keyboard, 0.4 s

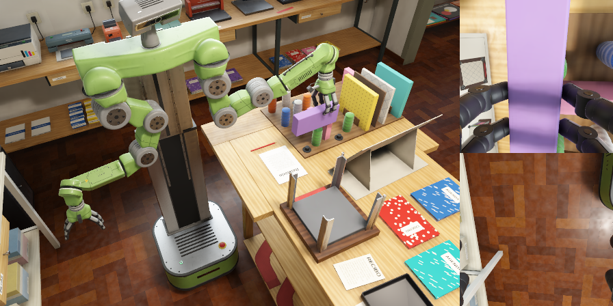R -700 1264 844, -12 99 -7, 91 14 40, 126, tips 18 -74 147, 18 74 147, -18 74 147, -18 -74 147. L 366 978 1247, 7 99 -14, -42 15 89, 40, tips 18 28 145, 18 -28 146, -18 -28 146, -18 28 146. Base. Camera 2070, -4 70 71, 100 6 0

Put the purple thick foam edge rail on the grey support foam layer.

R> w2 L> w2 x15 B 11 0 0.0
